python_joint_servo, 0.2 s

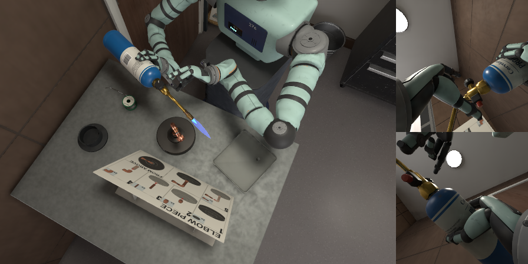R joints 33 39 -45 118 53 78 -94, 484 -142 281, 92 0 39, -39 0 92, 64, tips 14 3 104, 17 82 106, 3 78 106. L joints 89 42 -87 137 5 -121 141, 451 -14 294, 91 -35 -21, -21 5 -98, 61, tips 13 11 103, 13 -89 104, 6 -37 62. Torso joints 232. Base. Camera 689 314 979, -23 -22 -95, -68 74 -1
right.servo_j([0.578, 0.683, -0.777, 2.063, 0.931, 1.361, -1.648])
right.gripper.move(0.064)
right.move_thumb(0.014, 0.003, 0.104)
right.move_index(0.017, 0.082, 0.106)
right.move_middle(0.003, 0.078, 0.106)
left.servo_j([1.546, 0.734, -1.521, 2.386, 0.081, -2.117, 2.463])
left.gripper.move(0.061)
left.move_thumb(0.013, 0.011, 0.103)
left.move_index(0.013, -0.089, 0.104)
left.move_middle(0.006, -0.037, 0.062)
torso.move(0.232)
base.move(0.000, 0.000, 0.000)

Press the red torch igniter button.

right.servo_j([0.636, 0.692, -0.773, 2.005, 0.990, 1.335, -1.595])
right.gripper.move(0.050)
right.move_thumb(0.015, 0.048, 0.093)
right.move_index(0.017, 0.066, 0.108)
right.move_middle(0.005, 0.062, 0.104)
left.servo_j([1.545, 0.733, -1.521, 2.386, 0.078, -2.118, 2.463])
